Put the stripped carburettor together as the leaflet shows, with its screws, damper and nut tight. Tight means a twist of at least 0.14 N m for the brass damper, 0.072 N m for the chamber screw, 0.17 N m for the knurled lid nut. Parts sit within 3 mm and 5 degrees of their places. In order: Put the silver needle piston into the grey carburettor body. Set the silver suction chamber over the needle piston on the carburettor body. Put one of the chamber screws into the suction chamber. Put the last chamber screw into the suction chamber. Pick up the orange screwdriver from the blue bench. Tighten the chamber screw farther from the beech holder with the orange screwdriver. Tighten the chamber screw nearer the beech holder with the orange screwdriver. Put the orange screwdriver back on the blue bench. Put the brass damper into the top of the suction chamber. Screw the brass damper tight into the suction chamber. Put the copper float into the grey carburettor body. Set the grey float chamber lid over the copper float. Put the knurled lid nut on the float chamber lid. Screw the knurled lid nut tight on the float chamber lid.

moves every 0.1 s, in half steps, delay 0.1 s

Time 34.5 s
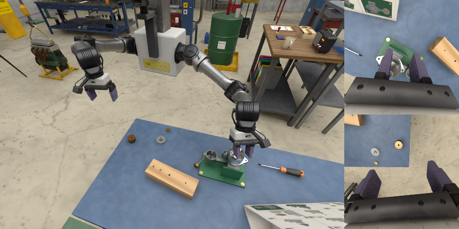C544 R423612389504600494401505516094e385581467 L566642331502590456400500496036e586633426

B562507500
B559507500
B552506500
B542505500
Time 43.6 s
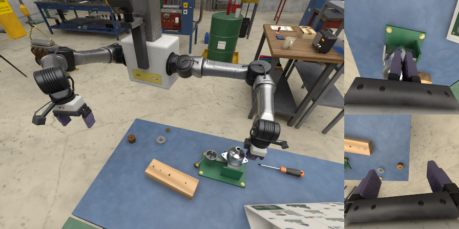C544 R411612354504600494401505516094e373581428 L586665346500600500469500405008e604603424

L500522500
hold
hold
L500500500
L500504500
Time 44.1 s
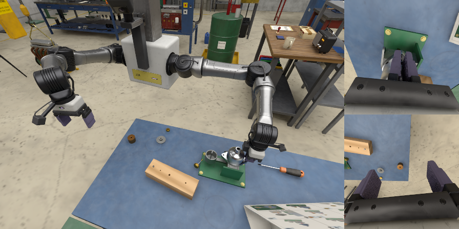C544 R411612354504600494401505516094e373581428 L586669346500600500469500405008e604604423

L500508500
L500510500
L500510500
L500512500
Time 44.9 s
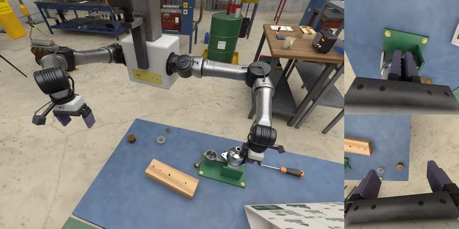C544 R411612354504600494401505516094e373581428 L586672346500600500469500405008e604604423

hold
hold
hold
hold
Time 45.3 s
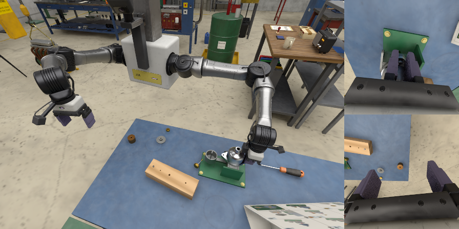C544 R411612354504600494401505516094e373581428 L586672346500600500469500405018e604604423

hold
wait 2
L498474501
L494444501500502500508
L479422500500510500500
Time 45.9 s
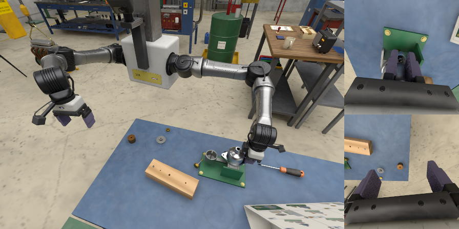C544 R411612354504600494401505516094e373581428 L586668346500600499468499405018e604604423

L461416499502516499500
L442416499500522500500
L428424499500524500500
L417440499501526502500
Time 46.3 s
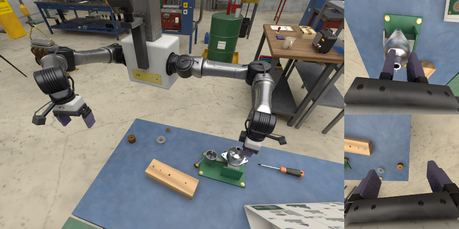C544 R411612354504600494401505516094e373581428 L576651346500600499456499410026e604603424

L403458500503526501500
L396474499502524499500
L394486500500524500500
L393496501501524502500
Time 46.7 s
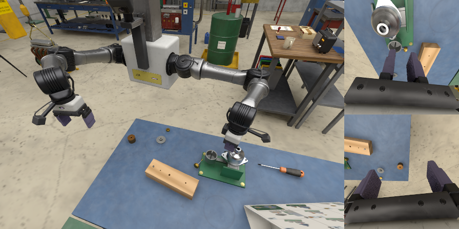C544 R411612354504600494401505516094e373581428 L556642346501600500441500419026e600608415

L392500500501524502500e460530438
L392500500500522500500e455526438
L392500500500522500500
L394502500500524500500
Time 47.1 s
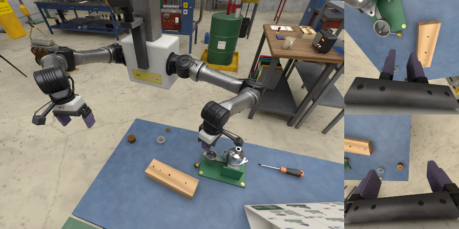C544 R411612354504600494401505516094e373581428 L533642346500600500428500431026e592614402

L392500500500524500500
L392502500501522502500
L393504501501522502500e428512442
L394512500500524500500e428498447
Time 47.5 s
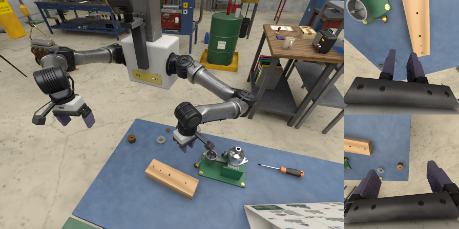C544 R411612354504600494401505516094e373581428 L510642346500600500417500444026e578620389

L396520499500526500500e428490451
L403536500500526500500e433500460
L410550500498526501500
L425570501499526503500
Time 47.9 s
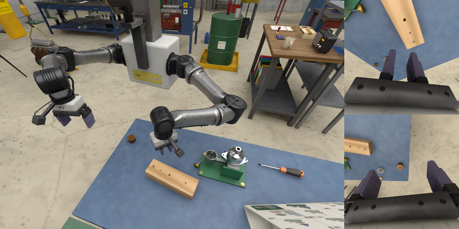C544 R411612353504600494401505516094e373581428 L488648346501600500408501461026e563619378

L440584500501524502500
L454590501500520500500
L466584501500516500500
L480574502500510500500
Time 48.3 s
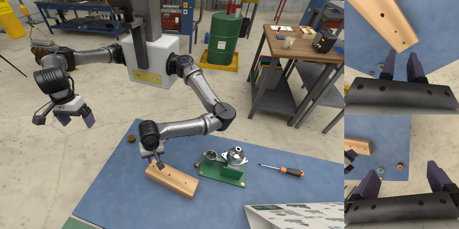C544 R411612354504600494401505516094e373581428 L476665346500600500403500477026e553627374

L493558499
L500534500
hold
L500500500
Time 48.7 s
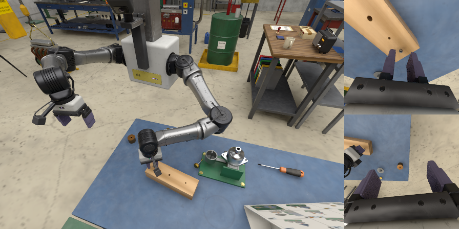C544 R411612354504600494401505516094e373581428 L474676346500600500402500480026e550632375

hold
L500502500
L500516500
L500530500
L498538501
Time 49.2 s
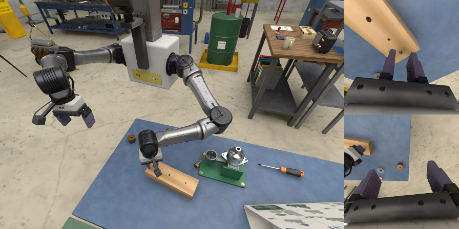C544 R411612354504600494401505516094e373581428 L474678346500600500402500479026e551633375

L498536501
L500530500
L502520499
L501512502
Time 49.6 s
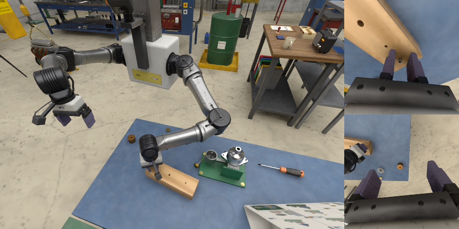C544 R411612354504600494401505516094e373581428 L474685346500600500402500479026e550636376

L501504502
hold
L502500499498500501474
hold
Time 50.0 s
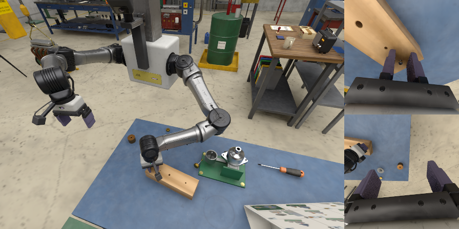C544 R411612354504600494401505516094e373581428 L474686346500600500402500479026e550637376

L500500500
hold
hold
hold
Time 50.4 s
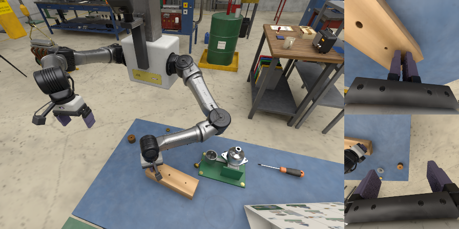C544 R411612354504600494401505516094e373581428 L474686346500600499402500479008e550637376

L500498500
L500488500
L500476500
L500466500
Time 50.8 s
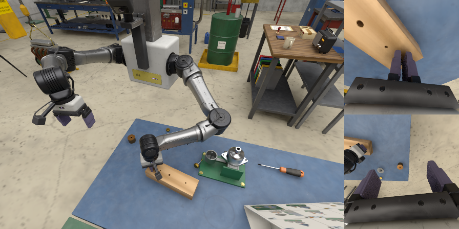C544 R411612354504600494401505516094e373581428 L474684346500600499402500479008e550636376

L500464500
L499476498
L500490500
hold
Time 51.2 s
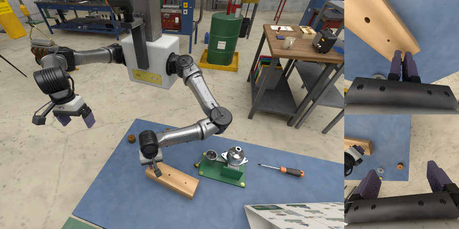C544 R411612354504600494401505516094e373581428 L474678346500600499402500479008e551634375

L500500500
L504500500500504500500
L524494502502518499500
L550488506502536499500
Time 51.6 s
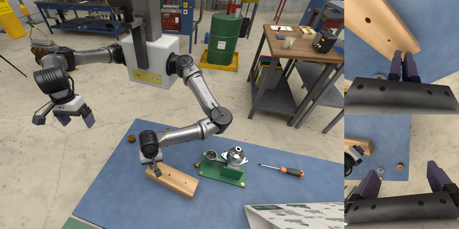C544 R411612354504600494401505516094e373581428 L475678346500600499402500482008e551634375

L578480508500554500500
L595476510499568498500
L601474512501572497500
L601476512502574496500
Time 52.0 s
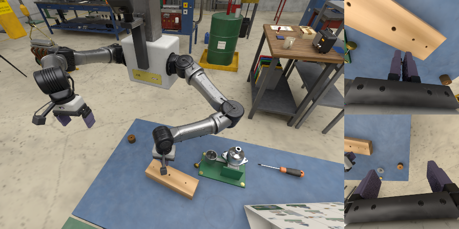C544 R411612354504600494401505516094e373581428 L492673348501600499403501524008e564629381

L601476512502574496500
L601474512503574498500
L603474511502574499500
L600474510502574499500
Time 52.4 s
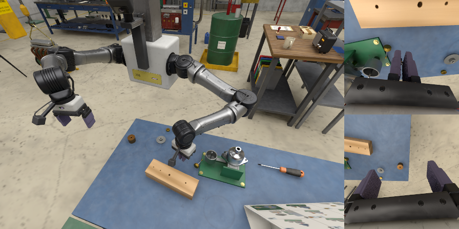C544 R411612354504600494401505516094e373581428 L514668350502600500429502571008e581622391

L600474510502574496500
L601474512502574496500
L601476512502574496500
L601476512503572498500
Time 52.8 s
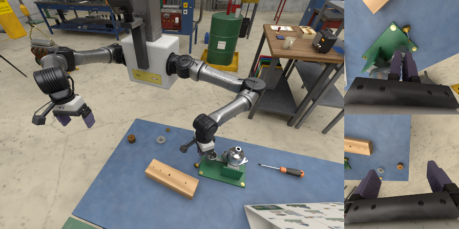C544 R411612354504600494401505516094e373581428 L535663353504600499476502597008e594615405

L597476509503570498500
L588480510503566498500
L561502507502546496500
L532522505501524497500
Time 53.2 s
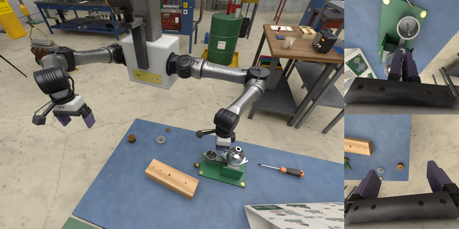C544 R411612354504600494401505516094e373581428 L555658355505600499525500597008e602608419

L510522501
L502508499500502500500
hold
hold
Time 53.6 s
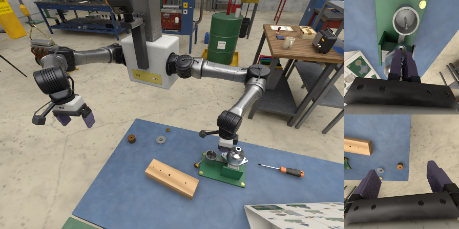C544 R411612354504600494401505516094e373581428 L557662355506600499531499595008e603607421

L500512500
L500526500
L500534500
L500534500
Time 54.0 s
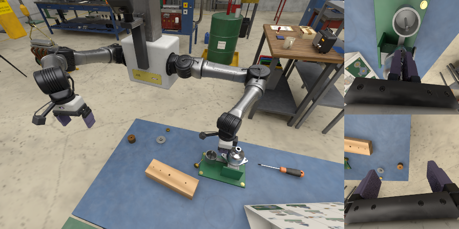C544 R411612354504600494401505516094e373581428 L557665355506600499531499595008e603607421

L500522500
hold
hold
hold
L501502502
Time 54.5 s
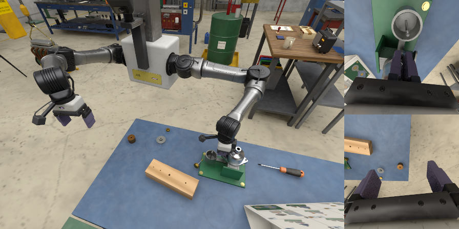C544 R411612354504600494401505516094e373581428 L557669355506600499531499595008e603607420

L503508501
L502510499
L500510500
L500500500
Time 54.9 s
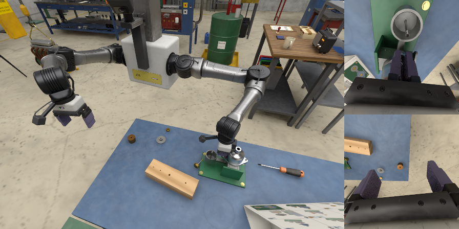C544 R411612354504600494401505516094e373581428 L558670355506600499531499595008e603607420

hold
hold
hold
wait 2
L498496501
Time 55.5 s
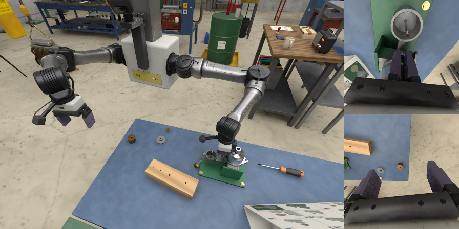C544 R411612354504600494401505516094e373581428 L558670355506600499531499595008e603607420

L498494501
L500494500
hold
hold
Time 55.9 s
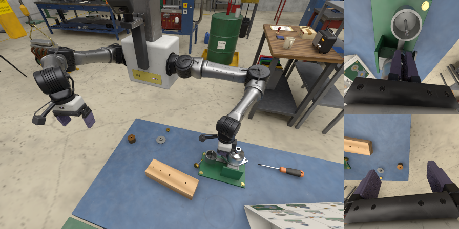C544 R411612354504600494401505516094e373581428 L557669355506600499531499595008e603607420

hold
L500504500501500502500
L500508500
L500510500
L500510500
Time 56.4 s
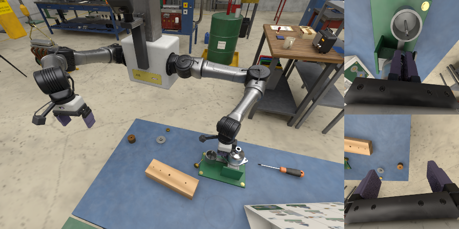C544 R411612354504600494401505516094e373581428 L558670355505600499531499595008e603607420

L500512500
L500516500
L500510500
hold
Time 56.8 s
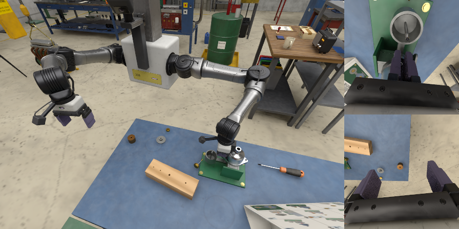C544 R411612354504600494401505516094e373581428 L557672356505600499531499595008e603608420

hold
L500500500
hold
hold
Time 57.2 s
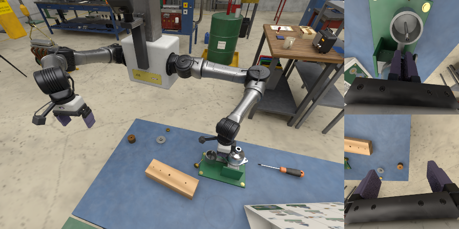C544 R411612354504600494401505516094e373581428 L557672356505600499531499595008e603608420

hold
L502500499500500500510
L502502499
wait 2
L502502499502502499500
hold
L499500498500500500500
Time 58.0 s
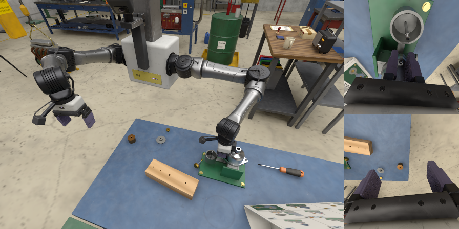C544 R411612354504600494401505516094e373581428 L558672355505600500531499595018e603608420

hold
L500500500
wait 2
R516506507499500489500 L500472500
R534512515494502478500 L503444501500500500508
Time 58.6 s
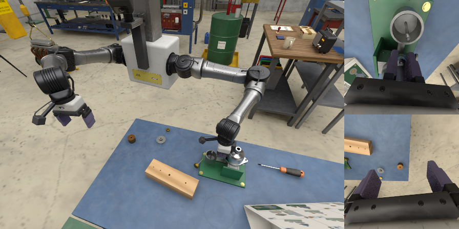C544 R411612354505600493402506516094e373581428 L557672355505600500531498595018e602608420

R548518523493502467500 L513420499499500498500
R557522527493502460500 L527410499
R561524530491504457500 L545410495499500498500
R562522529491504457500 L563418494498500497500
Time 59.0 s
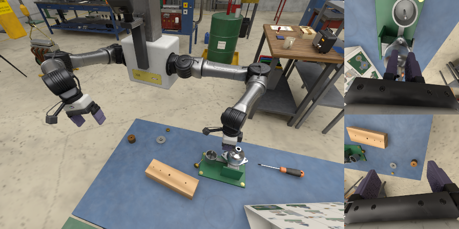C544 R422616359529595489406531517094e365587430 L561655355506600499532499595021e604605423

R561520530493502456500 L581440493
R561520530493502456500 L597462493500500496500
R562520532493502456500 L606480492e510492529
R562520532493502456500 L608490491498500497500
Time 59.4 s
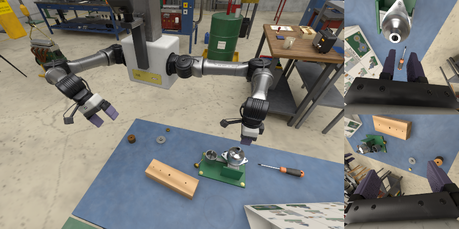C544 R435620365557580482421559516094e357599433 L580643354508600498532499595026e606601429

R559520531493502456500 L607502490
R555518528494500457500 L606512492498500497500
R549514525495500464500 L603526492498500497500
R536510519496500472500 L597540493497500495500
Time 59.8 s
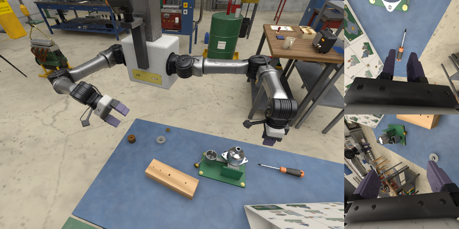C544 R447624372579558479443581514094e353614436 L603644352510599497531499595026e607600434

R519506510498500485500 L583562492
L566580495498500497500
R500500500 L545596495498500497500
L530602497499502494500e496520481
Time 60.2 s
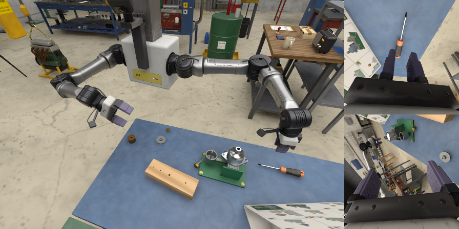C544 R451625374584550478452587513094e352620436 L619658351512599496531500595026e607600434

L521600497
L517592497498500497500
L512578498
L510560497
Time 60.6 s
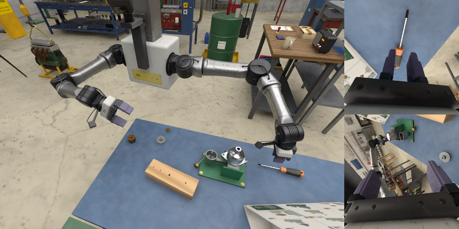C544 R451625374584550478451586513094e352620436 L624678350515599496532499595026e606604429

L506534499
hold
hold
hold
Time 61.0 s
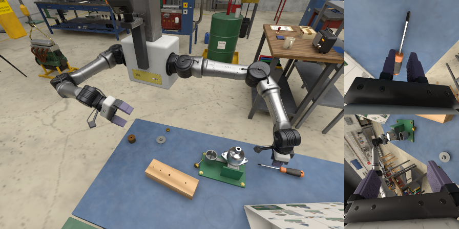C544 R451625374584550478451586513094e352620436 L625684350515599495532500595026e605606426

L503520498
L510540497500502500500
L510552497
L508548498
L506540499
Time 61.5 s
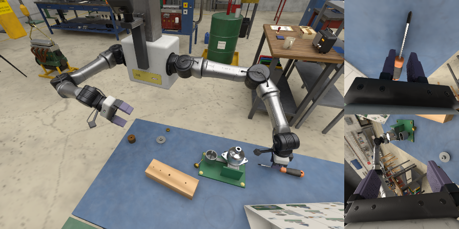C544 R451625374584550478451586513094e352620436 L626691349515599495533500595026e604608423

L505528497
L504516500
hold
hold
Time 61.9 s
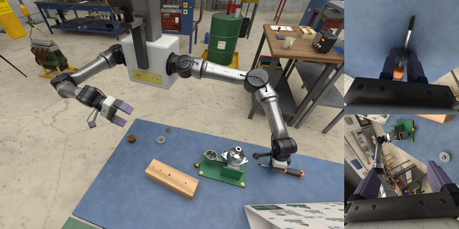C544 R451625374584550478451586513094e352620436 L628698349515599495533500595026e603611420

L499498498500500500474
hold
hold
hold
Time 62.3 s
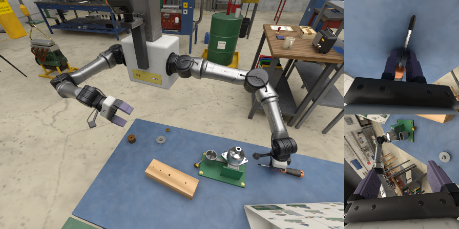C544 R451625374584550478451586513094e352620436 L628698349515599495533500595017e603611420

hold
hold
hold
L498490501
L498478501
